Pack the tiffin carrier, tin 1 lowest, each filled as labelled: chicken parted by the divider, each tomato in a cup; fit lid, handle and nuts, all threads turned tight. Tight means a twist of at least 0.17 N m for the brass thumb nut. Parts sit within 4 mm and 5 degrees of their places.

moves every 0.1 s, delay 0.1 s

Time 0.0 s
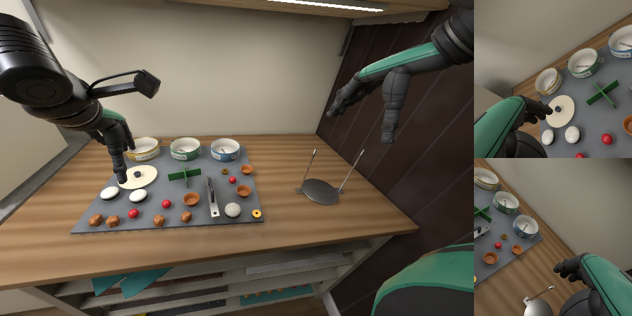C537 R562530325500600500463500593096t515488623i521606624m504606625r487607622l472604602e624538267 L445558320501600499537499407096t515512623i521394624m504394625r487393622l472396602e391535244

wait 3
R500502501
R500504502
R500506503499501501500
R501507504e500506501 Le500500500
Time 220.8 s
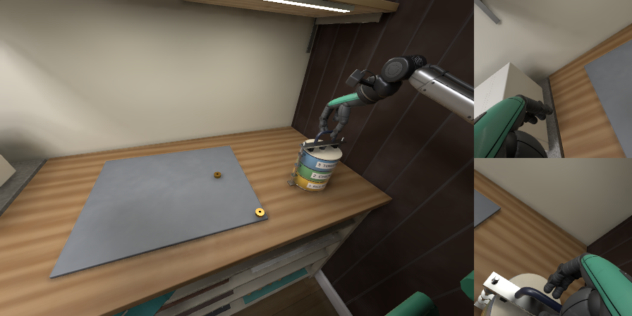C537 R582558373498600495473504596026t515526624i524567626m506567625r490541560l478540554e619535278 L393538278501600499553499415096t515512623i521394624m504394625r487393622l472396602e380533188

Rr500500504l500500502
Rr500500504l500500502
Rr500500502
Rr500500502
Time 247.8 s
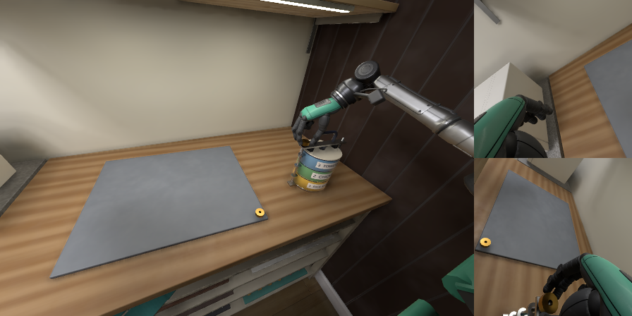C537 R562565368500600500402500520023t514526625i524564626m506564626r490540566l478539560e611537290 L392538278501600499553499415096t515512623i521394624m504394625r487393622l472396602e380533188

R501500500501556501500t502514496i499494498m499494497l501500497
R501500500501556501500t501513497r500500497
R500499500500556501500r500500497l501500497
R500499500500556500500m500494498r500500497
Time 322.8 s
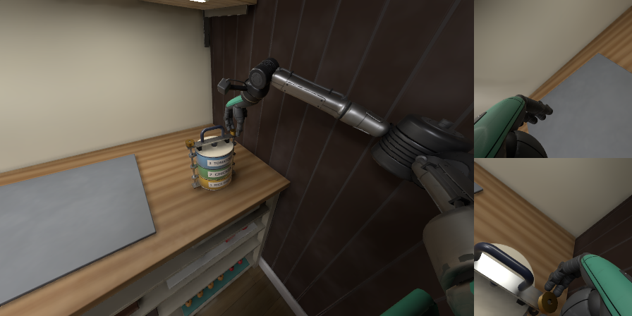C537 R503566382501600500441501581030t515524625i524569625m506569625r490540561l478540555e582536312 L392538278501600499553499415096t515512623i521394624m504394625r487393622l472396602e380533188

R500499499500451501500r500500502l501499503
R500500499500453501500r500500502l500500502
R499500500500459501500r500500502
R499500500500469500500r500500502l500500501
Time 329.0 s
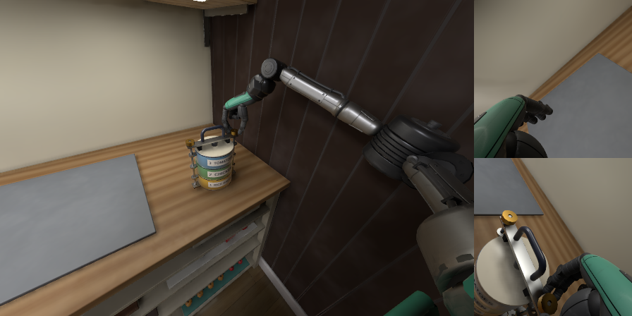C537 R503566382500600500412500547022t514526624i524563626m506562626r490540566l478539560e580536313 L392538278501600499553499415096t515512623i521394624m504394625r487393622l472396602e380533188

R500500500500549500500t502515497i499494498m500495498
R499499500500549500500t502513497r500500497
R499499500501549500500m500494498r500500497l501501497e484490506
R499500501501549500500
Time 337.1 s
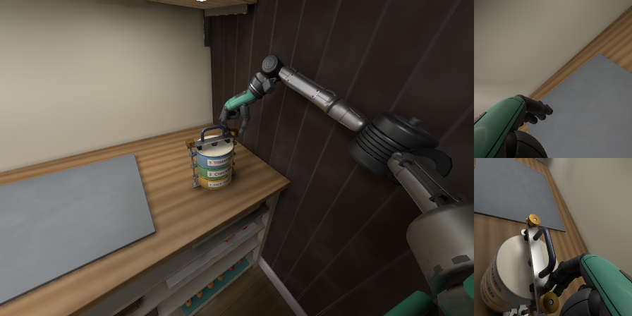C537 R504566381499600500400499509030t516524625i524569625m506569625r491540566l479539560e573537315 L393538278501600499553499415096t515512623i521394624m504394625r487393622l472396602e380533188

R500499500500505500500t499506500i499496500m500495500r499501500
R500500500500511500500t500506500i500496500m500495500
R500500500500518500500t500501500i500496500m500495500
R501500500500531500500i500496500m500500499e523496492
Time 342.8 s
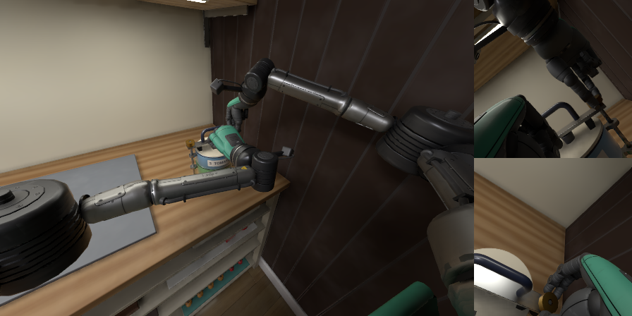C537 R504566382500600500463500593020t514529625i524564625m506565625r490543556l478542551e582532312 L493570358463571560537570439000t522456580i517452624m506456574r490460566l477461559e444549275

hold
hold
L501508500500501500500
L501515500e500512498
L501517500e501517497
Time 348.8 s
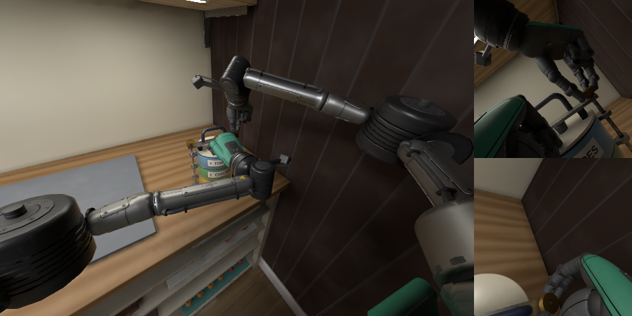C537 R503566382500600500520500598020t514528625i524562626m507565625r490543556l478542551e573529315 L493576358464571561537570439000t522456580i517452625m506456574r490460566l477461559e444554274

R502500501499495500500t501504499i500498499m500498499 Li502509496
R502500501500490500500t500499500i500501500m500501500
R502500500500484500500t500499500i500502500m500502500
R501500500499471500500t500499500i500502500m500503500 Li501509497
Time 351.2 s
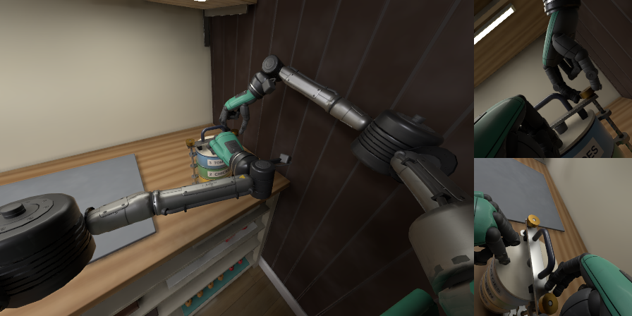C537 R504566381499600500401499510030t515524625i524569626m507569625r490540566l479539560e573536315 L493575358464571561537571439000t522456580i517452624m506456574r490460566l477461559e443554274

hold
Rt500506500i500495500m500495500
hold
R501501500500500499500t500503500i500494500m500495500
Rt500500499i500494500m500495500
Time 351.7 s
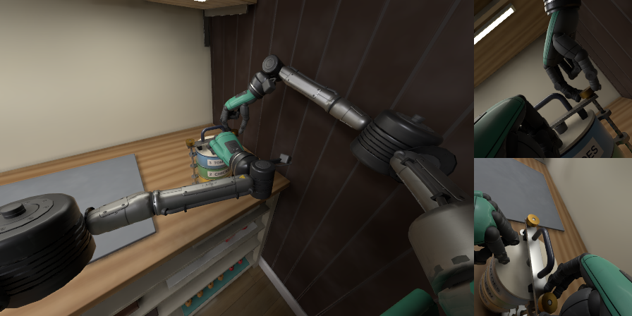C537 R504566382499600500401499510023t515527625i524565626m507565625r490540566l479539560e573536315 L493575358464571561537571439000t522456580i517452625m506456574r490460566l477461559e443554274

Rt500504499i500499500m500499500
Rt501510498i499497499m499497499r500500499l500500499
Rt502516496i499495498m499496498r500500497l501500497
Rt502518495i499493497m499494497
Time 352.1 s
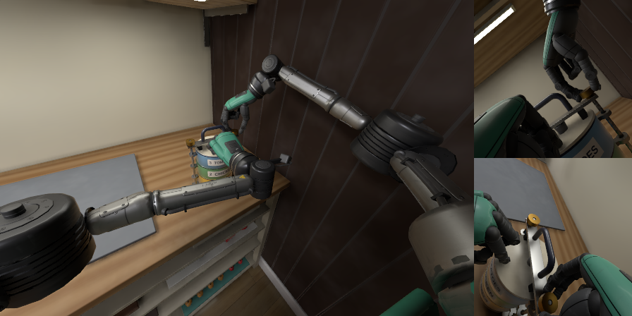C537 R504566382500600500401500510021t515528625i524564626m506564626r490540566l479539559e573535315 L493575358464571561537571439000t522456580i517452625m506456574r490460566l477461559e443554274

R499500501500501500500t502516496m500493497r500500497
R499500501500503500500i499492498r500500497l501500497
R499500501500507501500
R500500500500514501500r500500497
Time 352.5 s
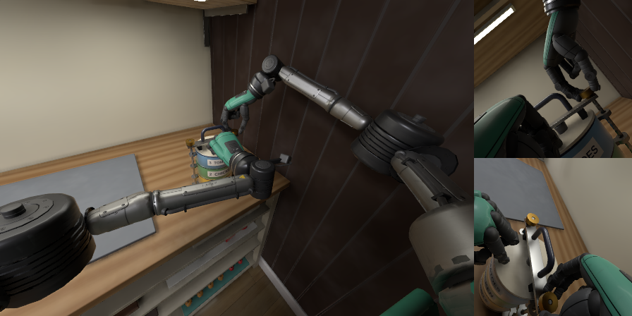C537 R504566382500600500401500513020t515529625i524564625m506564625r491540562l480539556e573535315 L493575358464571561537571439000t522456580i517452625m506456574r490460566l477461559e443554274

R500500501500522500500r500500497l500500498
R500500501500530500500
R500500501500535500500t503514496i498495498r499501497l500501498
R500500501500536500500t504512497i498496499m500494498e515491493
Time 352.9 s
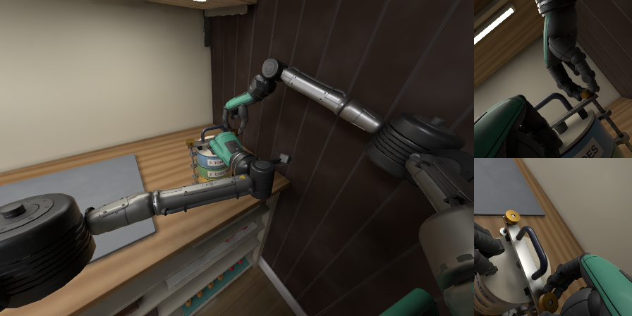C537 R504566382500600500410500544020t513529625i524563625m507565625r491540559l479539553e580535313 L493575358464571561537571439000t522456580i517452625m506456574r490460566l477461559e443554274

R500500502500535500500l500501499
R500500502500534500500r500501499l500501499
R501500501500526500500m499494498
R501500501500514500500
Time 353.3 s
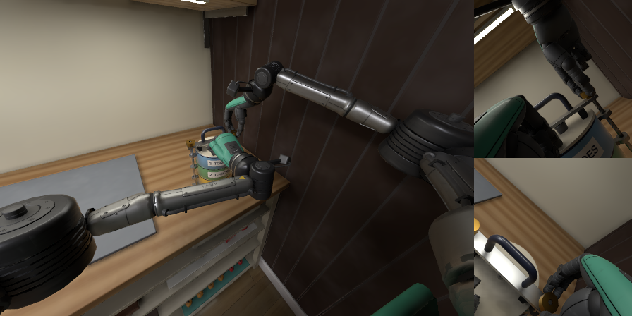C537 R504566382500600500440500580020t514529625i524563626m507565625r490541557l479540552e584533312 L493576358464571561537571439000t522456580i517452625m506456574r490460566l477461559e443554274

Rr500501499l500501499
Rt504513496i499494498
R500500501500500500500t504515496m500493497
R500500501500502500500t504516496i499493498m500492497r499501499
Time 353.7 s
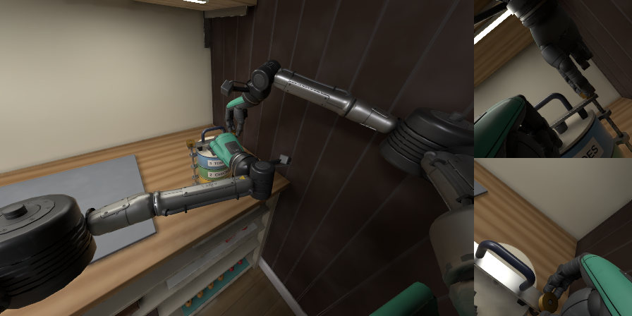C537 R504566382500600500445500584020t514529624i524563626m506565625r490542556l478541551e584532311 L493576358464571561537571439000t522456580i517452625m506456574r490460566l477461559e443554274

R500500501500510500500
R501500501500522500500
R501501501500537500500m499492497e487491505
R501501501500547500500
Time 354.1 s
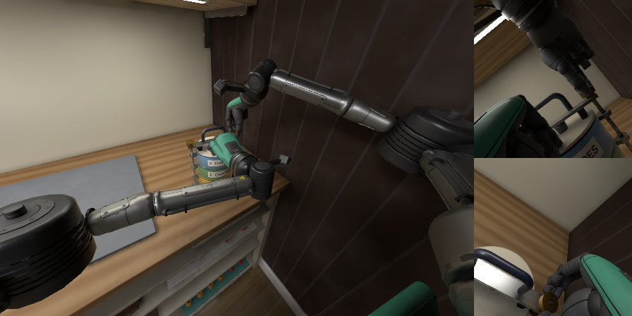C537 R504566382500600500470500595019t511530624i524562625m507566626r489543556l478542551e582531312 L493576358464571561537571439000t522456580i517452625m506456574r490460566l477461559e443554274

R502500502500546500500t508515496m499490496
R503500502500537500500t512515496
R504500501500522499500t516515496 Li501506497
R504500501
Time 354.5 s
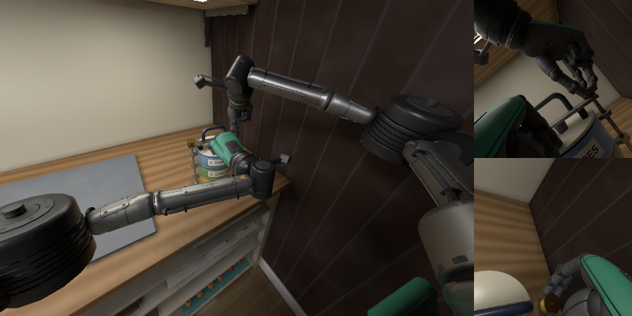C537 R503566382499600501516500599017t505531623i525561625m507565625r489543556l478542551e575529314 L493575358464571561537570439000t522456580i517452625m506456574r490460566l477461559e444554274

hold
Li500504498
Ri497494498 Li501508497
Rt508508499i499497499m499496498 Li500503499
R503500502t500501500i501500500m500499500 Li501509497
R504500502499500500500t500499500i500501500m500501500 Li500505499
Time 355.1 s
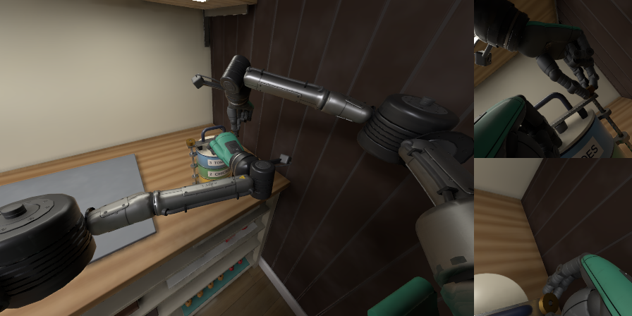C537 R504566382500600501519499598017t507530624i524561625m507564625r489543556l478542551e573528315 L493575358464571561537570439000t522456580i517451625m506456574r490460566l477461559e444554274

R503500501499498500500t501499500i500502500m500502500 Li501506498
R501501501499494500500t500499500i499503500m500504500 Li501509497
R500501501499488500500t500498500i500503500m500504500e509498497
R500501500500480500500t503495500i500506500m500504500r500499504l500499503 Li501508497
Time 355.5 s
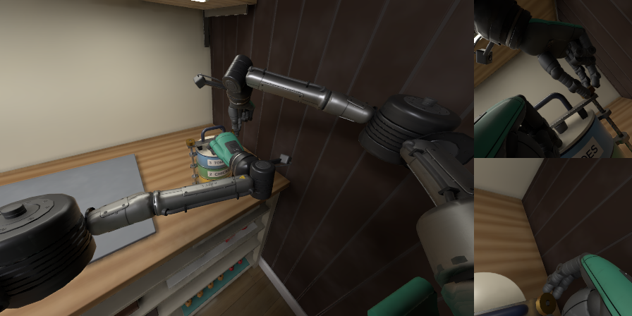C537 R504566382500600500516500599022t507528624i525564625m507566625r489543556l478542551e574529314 L493575358464571561537570439000t522456580i517452625m506456574r490460566l477461559e443554274

R500500500500472500500t507495500i499505500
R500501500500467500500t507498500i499503500r500498507l501498506
R499500501499465500500l501499503
R499500500500466500500t502501500r500500504l500500502
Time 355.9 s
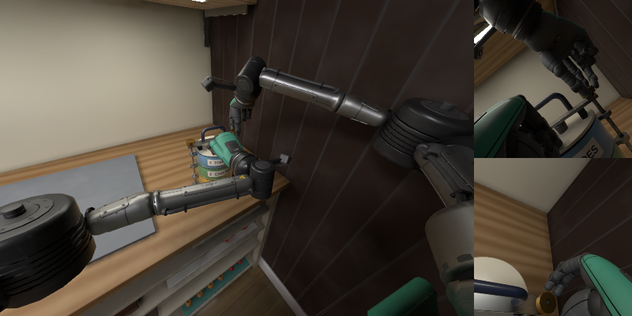C537 R504566382500600500476500597031t513523624i524569625m507570625r490541561l478540555e581530312 L493575358464571561537571439000t522456580i517452625m506456574r490460566l477461559e443554274

R500499500500468501500r500500502l500500502
R501500500500475501500r500500502 Li501508497
hold
R500500501500496500500r500500502l501500502
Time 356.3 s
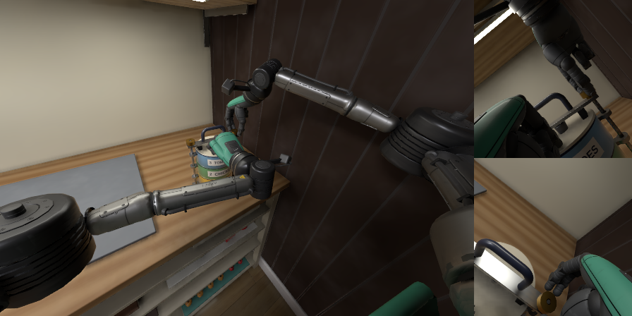C537 R504566382500600500443500582031t514524624i524569625m507570625r490541564l478540557e584533311 L493575358464571561537571439000t522456580i517452625m506456574r490460566l477461559e443554274

hold
Rt501500500
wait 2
R499501500
R499501499e500496500
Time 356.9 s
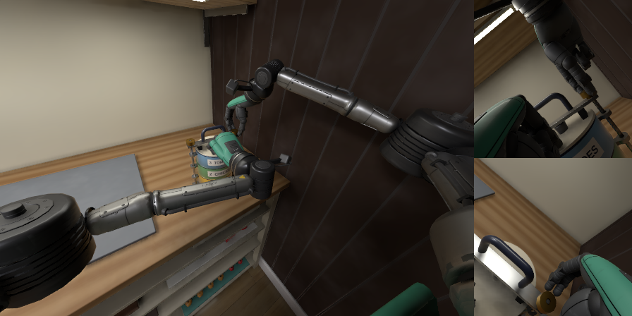C537 R505566382500600500440500580031t515524624i524569625m507570625r490541566l479540559e584533311 L493575358464571561537571439000t522456580i517452624m506456574r490460566l477461559e443554274

hold
hold
hold
R499499500t500502500i500498500m499498500
R499499500500501500500t500504500i500495500m499496500
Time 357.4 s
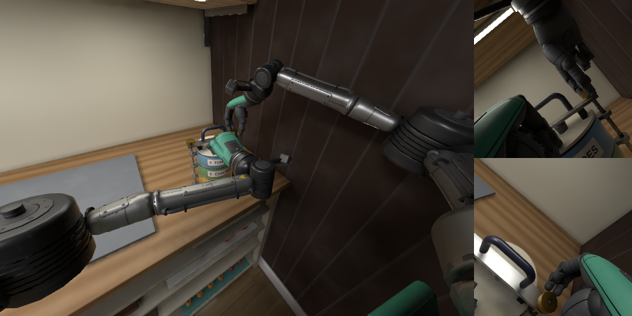C537 R504566382500600500440500580030t515524624i524569625m507569625r490541566l479540559e584532311 L493575358464571561537571439000t522456580i517452624m506456574r490460566l477461559e443554274

Rt500504500m500496500
Rt500504500i500495500m500496500
Rt500499500i500495500m500496500
Ri499500500m500496500
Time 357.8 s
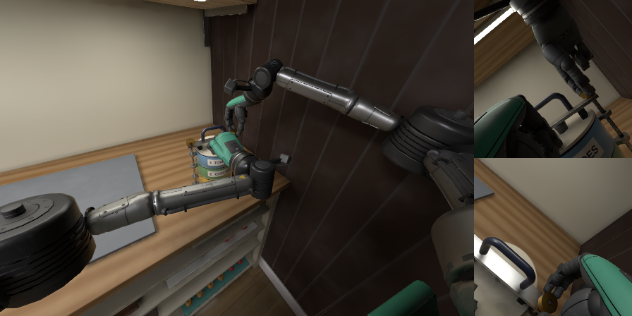C537 R504565382500600500440499580023t515526624i524564626m506565625r490541566l479540559e584532311 L493575358464571561537571439000t522456580i517452624m506456574r490460566l477461559e443554274

R500502500t500501500i499499500m500501500
R500503500t501516496i499493498m500495498r500500498l500500499
R500504500t503529490i498486495m499489494r500500497l500500497
R500504500499501500500t503529490i498485495m499487495
R500505501499505500500t503531488i497484494m499486494r500500497
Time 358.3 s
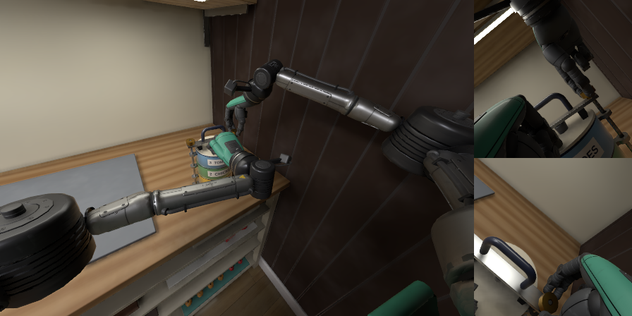C537 R504566382500600501440499580020t515528624i524563625m506563624r490541565l479540558e584532311 L493575358464571561537571439000t522456580i517452624m506456574r490460566l477461559e443554274

R500505501500510500500t503533486i497482493m500485493r500500497l501501498
R500505501500517500500t504535485m500484493l501501498
R501505501500523500500r500500497l501501498 Li501507497
R501505502499527499500l500500498
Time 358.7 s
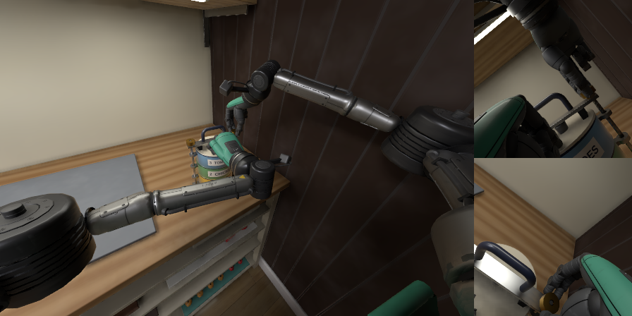C537 R504566382499600501451499587018t514529624i523561625m506563624r490541561l479540555e584532311 L493575358464571561537571439000t522456580i517452624m506456574r490460566l477461559e443554275

R501505502499526499500t508535484r500501497l500500498 Li501506497
R502504502500517499500 Li501505498
R503504502500508500500t513535485i498486495m498482492r500501497l500501498 Li501504498
Li500503498
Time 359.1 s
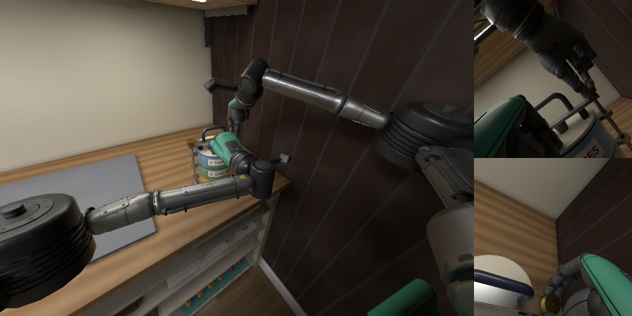C537 R503566382499600500480499598017t508530623i523559624m507564625r490541558l479541553e581530313 L493575358464571561537571439000t522456580i517454624m506456574r490460566l477461559e444554275

hold
Rt515535484i497486494r500501499 Li500502499
Rt513530488i497488495m501484493
R502503502t506513497i499495499m501493498 Li500501499
R502501502t500499500i500501500m499500500r500499500 Li500501499
R502500502t500499500i500501500m499501500 Li500500499
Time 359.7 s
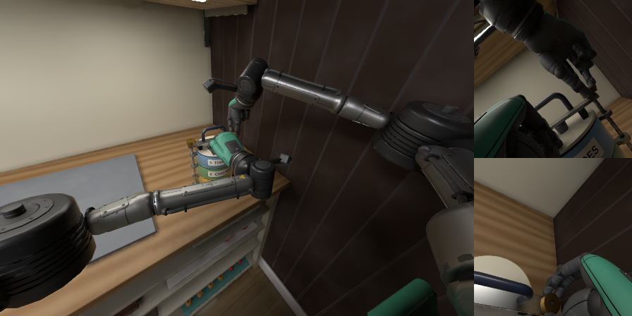C537 R504566382499600501481499598018t508529623i525560625m506565625r490542556l478541551e580530313 L493575358464571561537571439000t522456580i517453624m506456574r490460566l477461559e443554275

R502499502t500499500i500502500m499501500 Li500499500
R502498502t501499500i500503500m500502500
Rt501496500i500506500m500504500r500500501 Li499498500
Rt504496500i500509500m501505500r500499504l501498503 Li499498500
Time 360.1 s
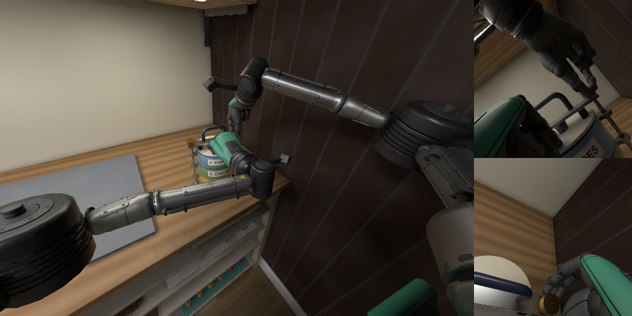C537 R504566382499600500482500598024t508526624i525563625m504567625r490541557l478541551e580530313 L493575358464571561537570439000t522456580i517452624m506456574r490460566l477461559e443554274

Rt506497500i499508500m501503500l501498505 Li499498500
Rt505500500i499504500m501500500r500499507l501498505 Li499498500
R499500500m501499500l500500502 Li499497500
Rt502501500r500500504l500500502
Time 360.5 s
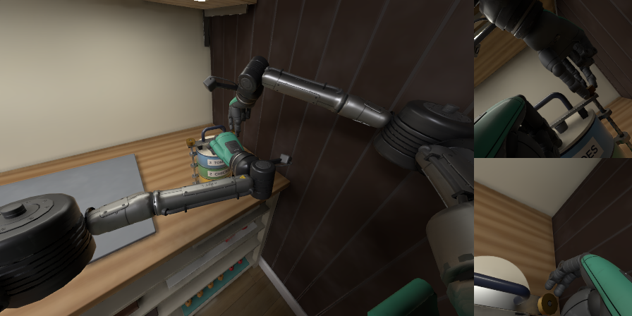C537 R504565382499600500482500598032t513523624i524570625m506570625r490540562l479539556e580530312 L493575358464571561536570439000t522456580i517451625m506456574r490460566l477461559e443554274

Rt501500501i500499501l500500502
Rt501500501r500500502 Li499497500
R500491500l500500502
R500480500e497489500 Li499497501
R495468498500497500500 Li499496501
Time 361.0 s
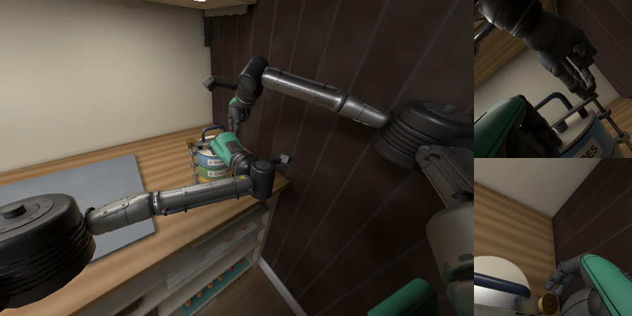C537 R504565382499600500482500598031t515524624i524569626m506570625r490540566l479539558e580530312 L493575358464571561536570439000t522456580i517451625m506456574r490460566l477461559e443554274

R490464495500492499500 Li499497500
R485471492500482500500 Li500499499
R482484491500473500500
R480495490499467500500 Li499498500
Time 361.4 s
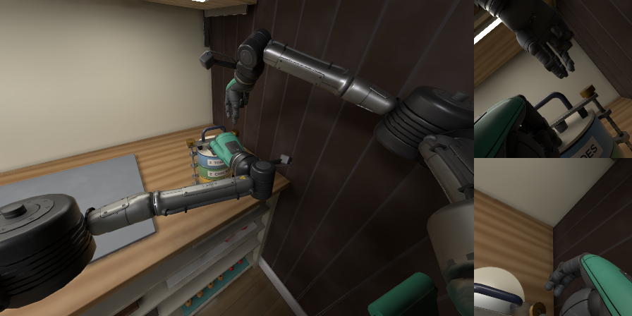C537 R500551379499600500466500594030t515524625i524569626m506570625r490540566l478539559e578525313 L493575358464571561536570439000t522456580i517450625m506456574r490460566l477461559e443554274

R478499488499465500500 Li499497500
R476501486500465500500e493504503
R475501486500466500500e489504504
R475501486500466500500e483504506
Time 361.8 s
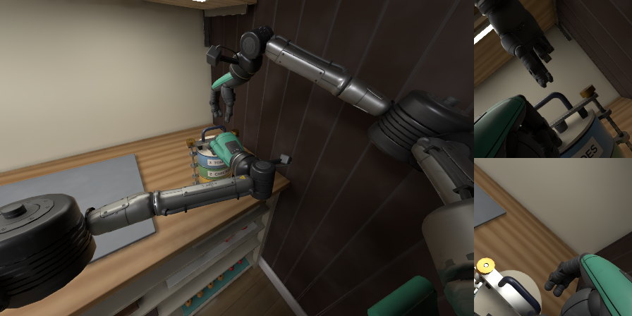C537 R491551374500600500427500568030t515524625i524569626m506570625r490540566l478539559e575527314 L493576358464571560536570439000t522456580i517450625m506456574r490460566l477461559e443554274

R475502487500465500500e480506506
R475500487500465501500 Li499497500
R475501486500465500500
R476501487500465500500
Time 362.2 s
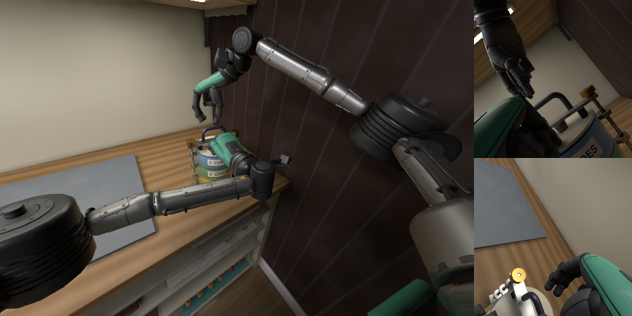C537 R482551369500600500405500532030t515524625i524569626m506570625r490540566l478539559e568529316 L493575358464571560536570439000t522456580i517450625m506456574r490460566l477461559e443554274

R476503487500465500500
R479508489500468500500
R481514490500473500500
R487519493500482500500
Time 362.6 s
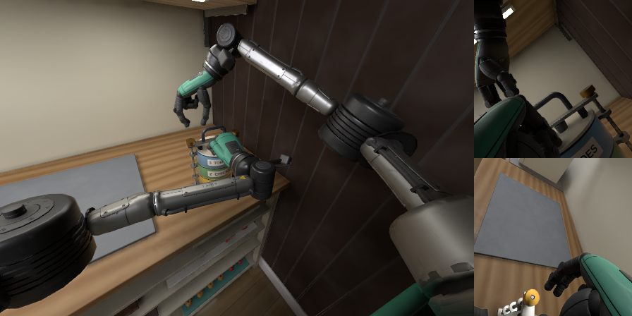C537 R472553363499600500402499481030t515524625i524569626m506570625r490540566l478539559e551531317 L493575358464571560536570439000t522456580i517450625m506456574r490460566l477461559e443554274

R493522497
R498516499e503506500
R500508501e503500500
hold
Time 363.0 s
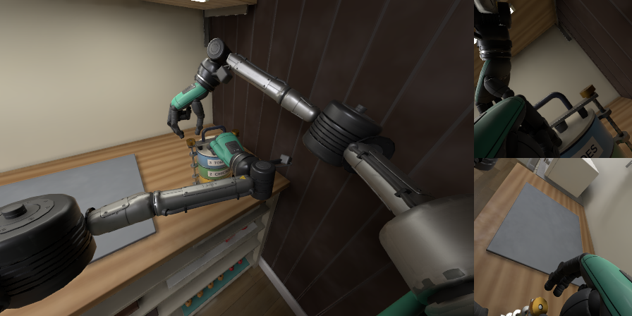C537 R469560361499600500405499470030t515524625i524569626m506570625r490540566l478539559e550533317 L493576358464571560536570439000t522456580i517450625m506456574r490460566l477461559e443554274

hold
hold
R500508500
R500515500 Li499496501
